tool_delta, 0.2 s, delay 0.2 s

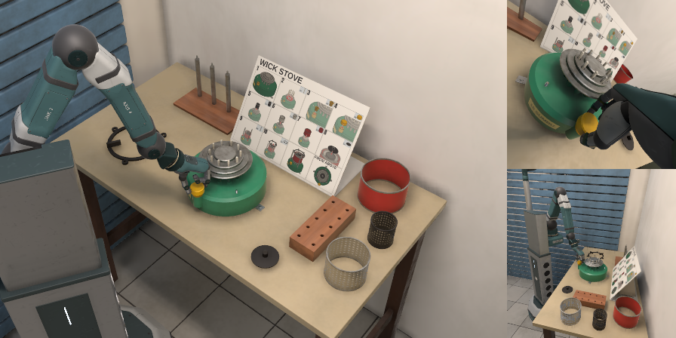R -166 1324 1279, 0 100 0, 95 0 32, 21, tips 7 20 124, 17 70 125, 6 43 71. Base. Camera 1427, 0 70 71, 100 0 0

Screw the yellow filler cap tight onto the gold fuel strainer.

R497499500500500501508t506495500i499507500m500500500 B500500500
